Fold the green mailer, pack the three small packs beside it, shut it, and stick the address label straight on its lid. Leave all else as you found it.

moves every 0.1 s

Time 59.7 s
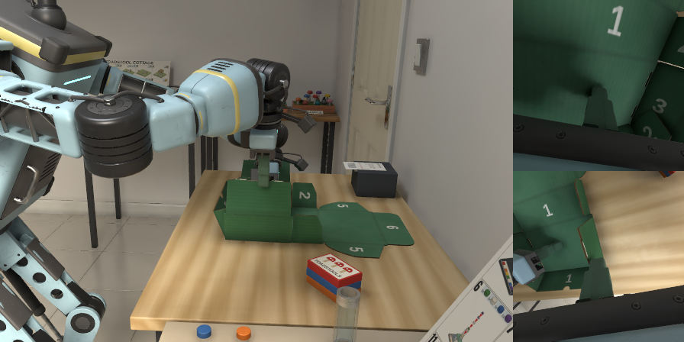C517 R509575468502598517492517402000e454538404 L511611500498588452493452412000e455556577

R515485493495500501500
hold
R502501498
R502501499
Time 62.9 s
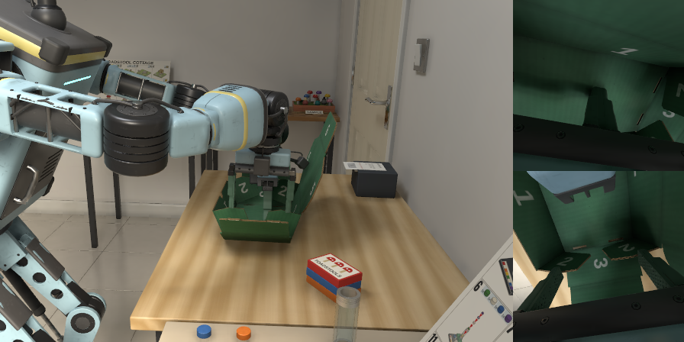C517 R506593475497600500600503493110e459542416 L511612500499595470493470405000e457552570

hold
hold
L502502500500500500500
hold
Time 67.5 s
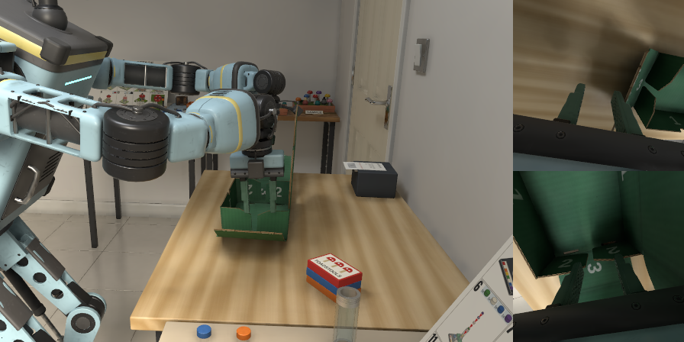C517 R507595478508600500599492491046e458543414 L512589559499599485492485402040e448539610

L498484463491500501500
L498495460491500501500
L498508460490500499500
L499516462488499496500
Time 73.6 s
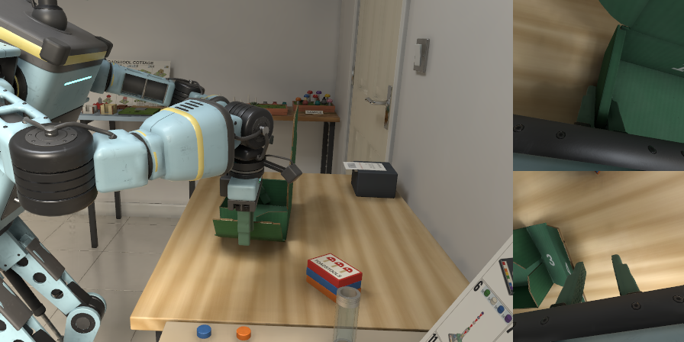C517 R500592444502599513489514402039e441545386 L512610528551586494490499401010e450552600

R505475536508499500500
R506484539509500499500e512497514
R506497542510500499500
R506509543511500498500
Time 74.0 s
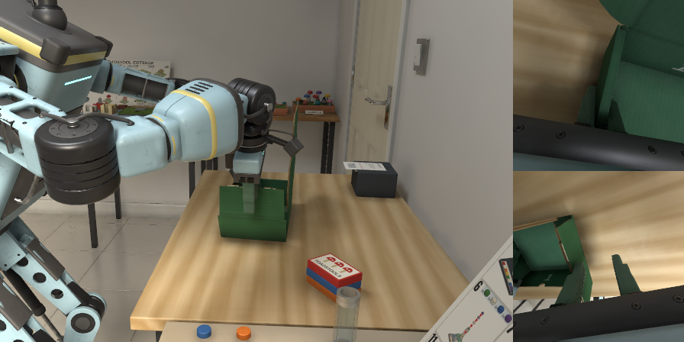C517 R502584461503596526490527404040e446544392 L512610528551586494490499401010e450552600

R507519540512502492500
R508524536511505485500
R508525531506508481500
R507523525498508479500
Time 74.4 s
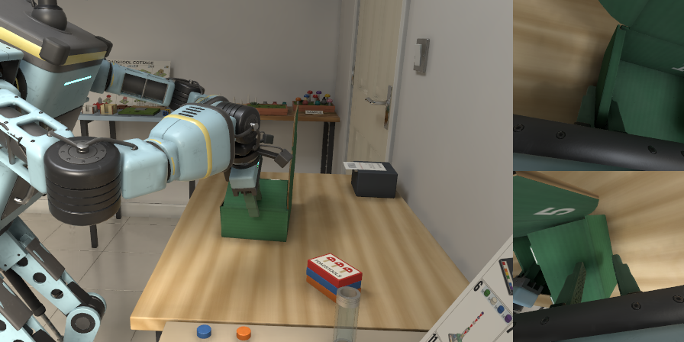C517 R505593477524589538490541410039e445553395 L512610528551586494490499400010e450552600

R506520516486507480500
R505519506475506483500
R505523497471504487500e518499531
R504528493472503491500e516499530
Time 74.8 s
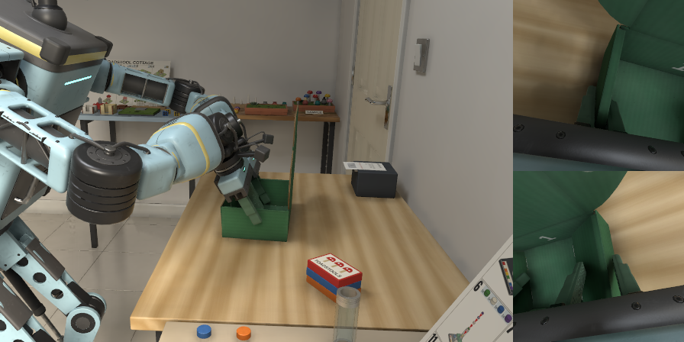C517 R507601481549587509491516402040e450555404 L512610528551586495490499400010e450552600

R503521494482501495500e509502520
hold
R502502497498501500500
hold
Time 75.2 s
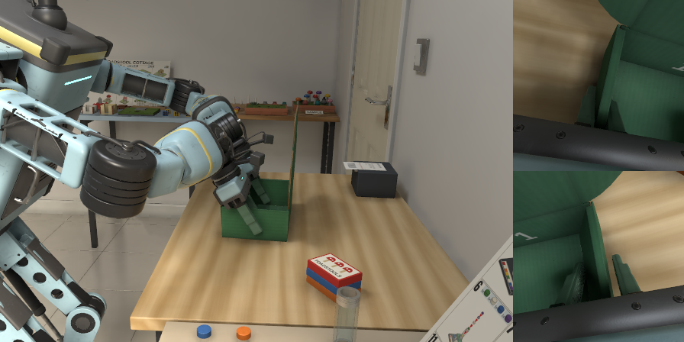C517 R507606480553585495490501401040e453556409 L512610528551586495490499400010e450552600

L501511499501499498507
R502502498500500500460
R501503498
R501503497
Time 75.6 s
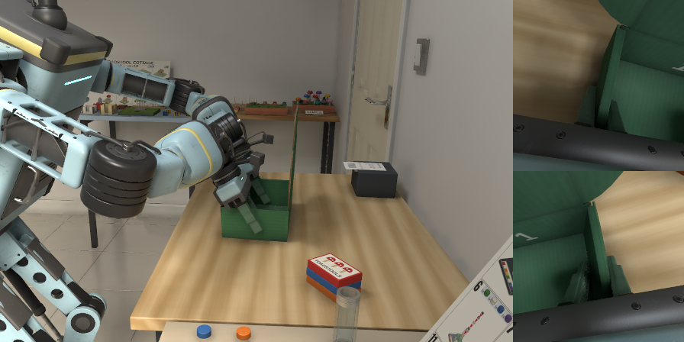C517 R507606480553585495490501401025e453556409 L512610528551586495490499400010e450552600

hold
R501502496
hold
R501501496
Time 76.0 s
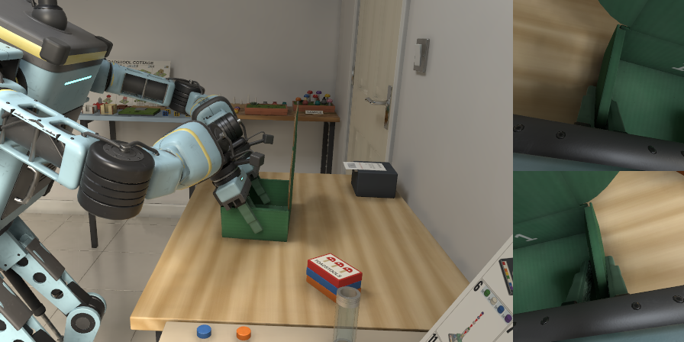C517 R507606479553585497490503401020e452556408 L512610528551586495490499400010e450552600

hold
hold
hold
hold
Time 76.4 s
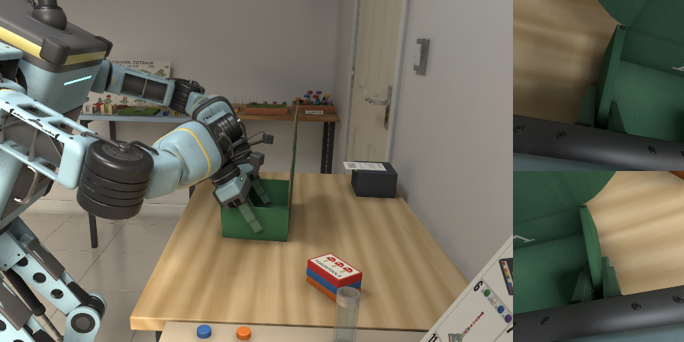C517 R507605478553585495489501401009e452556408 L512610528551586495491500400010e450552600

hold
R501504501499499501497
R501506501
R501510501
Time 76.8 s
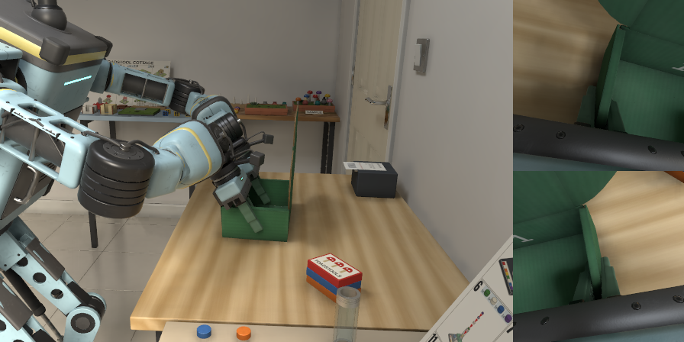C517 R507605478553585494489500401009e452556408 L512610528551586495491500400010e450552600

R501515501
R501519501500500501508
R501521501500499501500
R501513501
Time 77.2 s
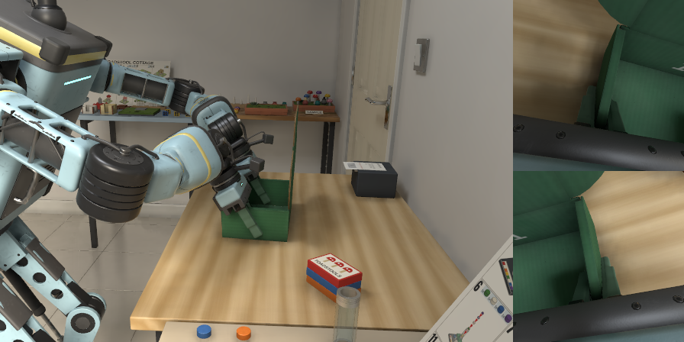C517 R507609478552585494489500401010e452557409 L512610528551586495491500400010e450552600

hold
R502512501500499499500
hold
R502512501500499499540
R502512501500499499540
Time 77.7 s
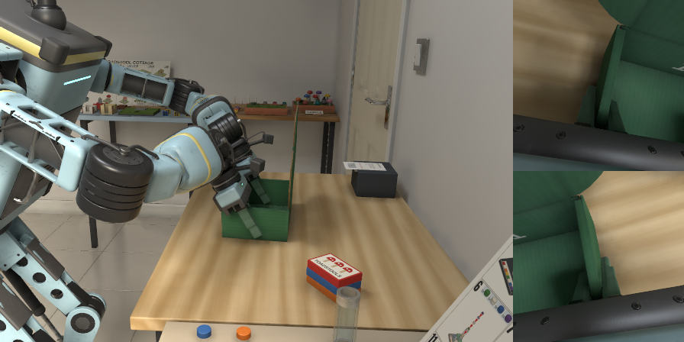C517 R507609478552585494489500401010e452557409 L512610528551586495491500400010e450552600

R502512501500499499540
R502511500499500498540
R502511500499500498540
R502511500499500498530
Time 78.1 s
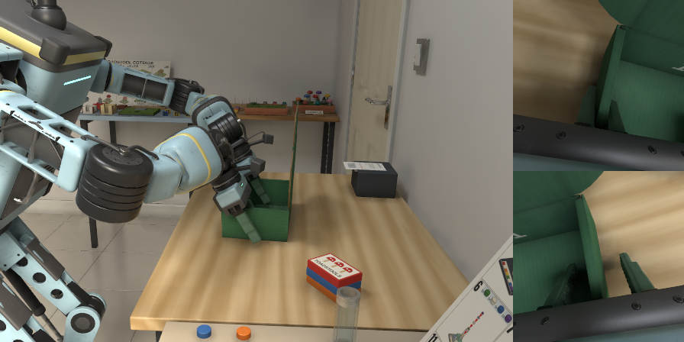C517 R507609479551586495490501401068e452558408 L512610528551586495491500400010e450552600

hold
hold
R501507500
R498488500
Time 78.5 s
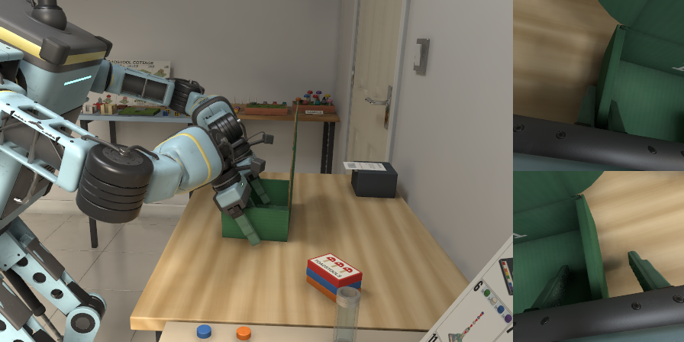C517 R506608478551586495490500401084e452558408 L512610528551586495491500400010e450552600

R493466500e504483496
R490451495500500500500e504475490
R488454485501501505500e500476484
R490469468502505513500e493481477
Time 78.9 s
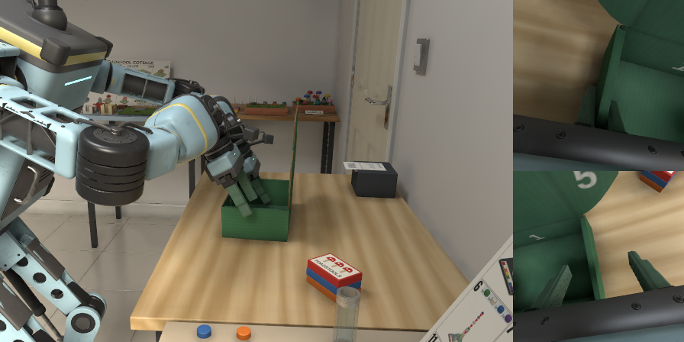C517 R501590474547588495488501401084e452549404 L512610528551586495491499400010e450552600

R494482453503510519500e488485472
R499494448505516523500e487491476
R507500448506520524500e491494484
R525501451504523515500
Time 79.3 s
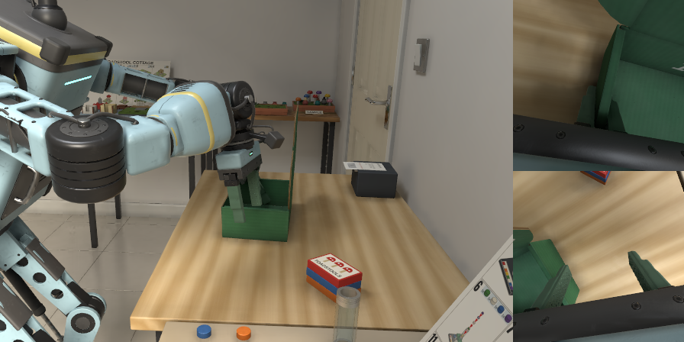C517 R503587451515599495463500407084e448544394 L512610528551586495491499400010e450552600

R542503455501524504500
R552505463498525498500
R557508471497527497500
R551508480497524497500
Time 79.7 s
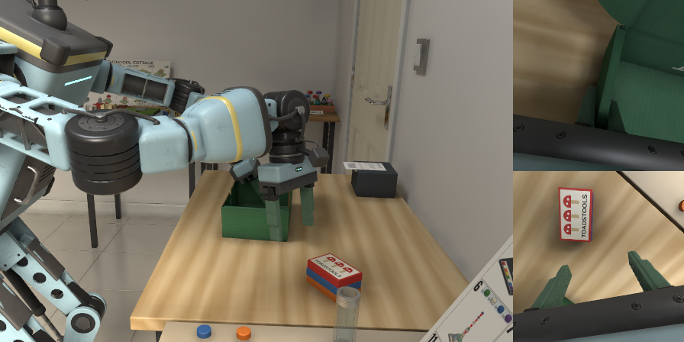C517 R524589436512599488431499428084e452543400 L512610528551586495491500400010e450552600

R541507487498519497500
R537506490498516497500
R533506491498514498500
R520504495498509498500
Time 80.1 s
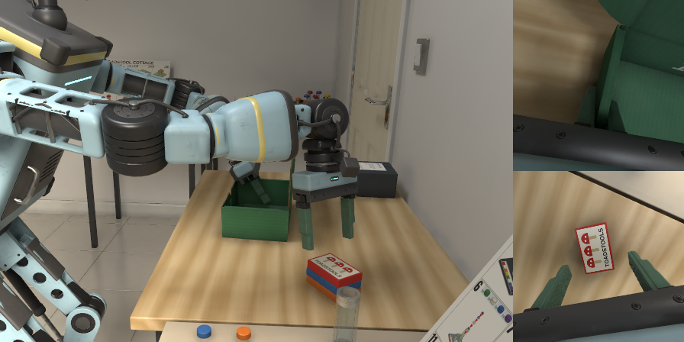C517 R538591432510598484416500446084e459541415 L512610528551586495491500400010e450552600

R508502499
hold
hold
hold
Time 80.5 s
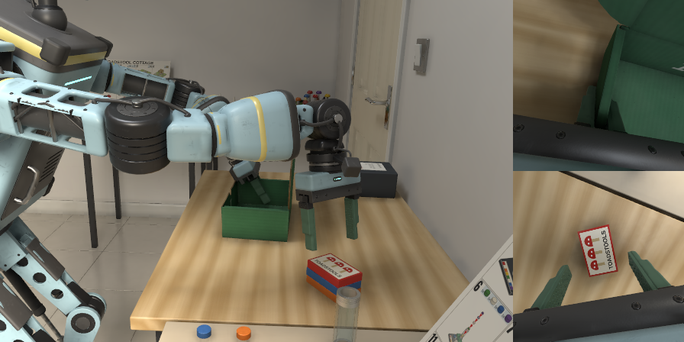C517 R539591432511598482415500447084e459541417 L512610528551586495491500400010e450552600

hold
R501502500
R501503500
hold
hold
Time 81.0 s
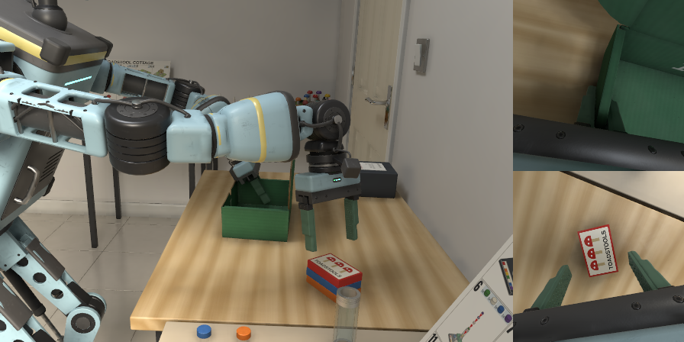C517 R539591432511598482415500447084e459541417 L512610528551586495491500400010e450552600

R501504500
R503518498
R505534496e500510507
R505542495
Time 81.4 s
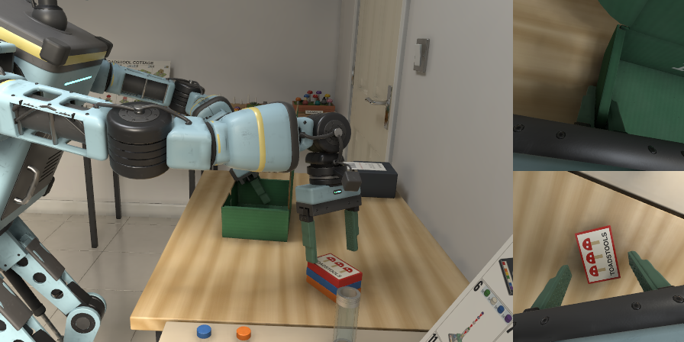C517 R539599431511598482415500447084e459544418 L512610528551586495491500400010e450552600

R504540496
R502529497
R502515499
hold
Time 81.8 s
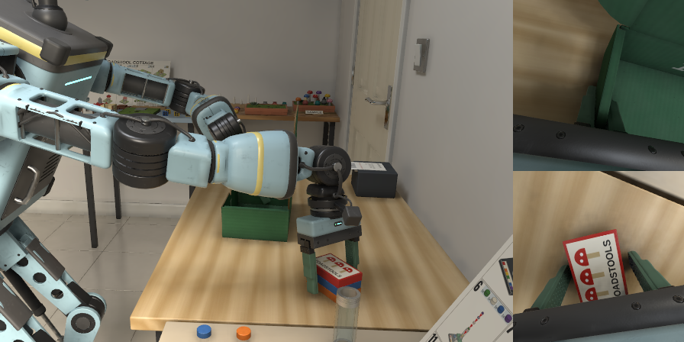C517 R540611430511598482415500447084e459548422 L512610528551586495491500400010e450552600

hold
hold
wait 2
R501501499
hold
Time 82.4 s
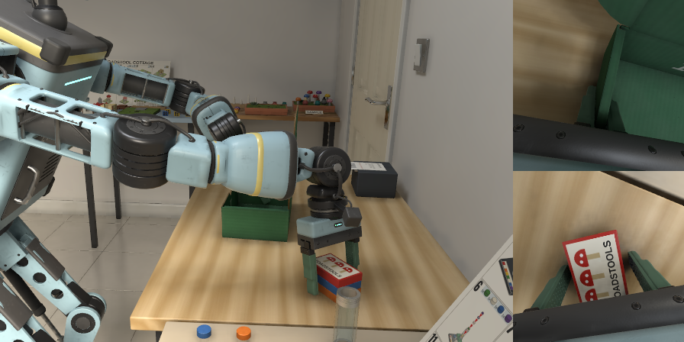C517 R540611429511598482415500447084e459548422 L512610528551586495491500400010e450552600

hold
hold
R500486500
R501471500
R502464499
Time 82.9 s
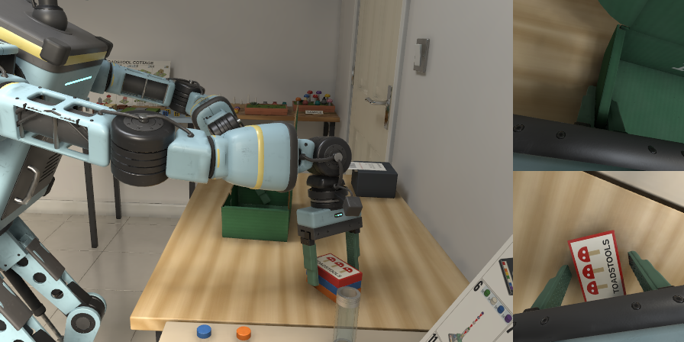C517 R540604429512598482415500447084e459546420 L512610528551586495491499400010e450552600

R500469501500502501500
R496482505500514501500
R492497510500526500500
R491507510500528500500e502501507
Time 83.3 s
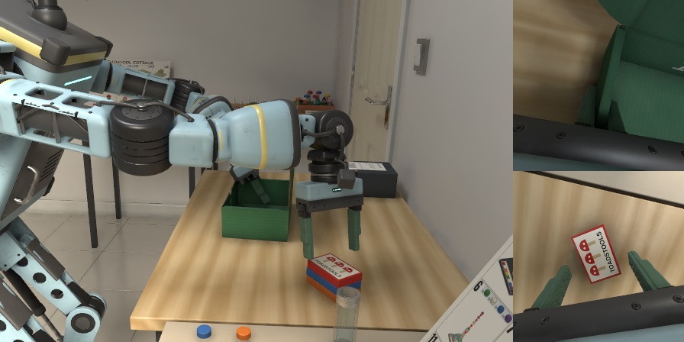C517 R538596432507598481406500465084e460543420 L512610528551586495491500400010e450552600

R493515508500524500500
R497529502500514500500
R499541497
R501532496
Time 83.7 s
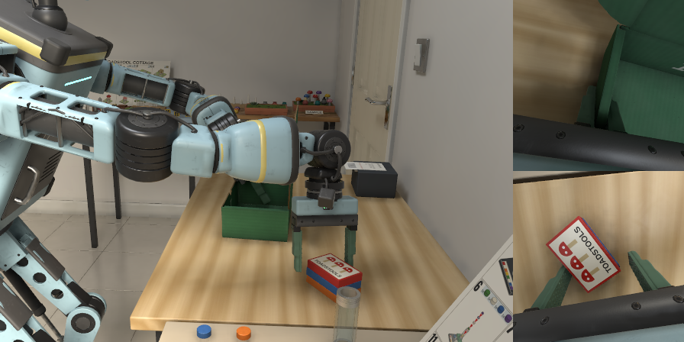C517 R536607433503598480401500487084e460547424 L512610528551586495491500400010e450552600

R502516498
hold
R501503500
R501501500
hold
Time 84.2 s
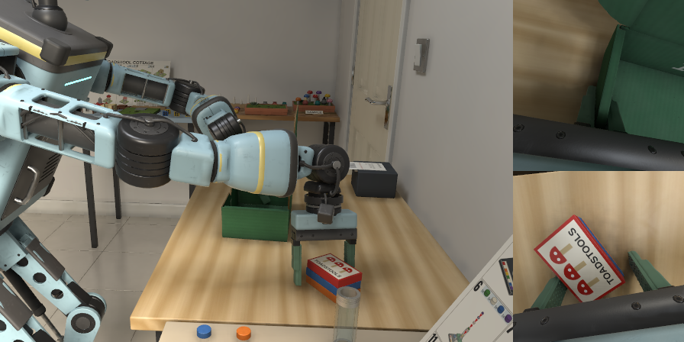C517 R536611432503598480401500487084e460549425 L512610528551586495491500400010e450552600

R501498500
R501486500
R501473500
R501466499
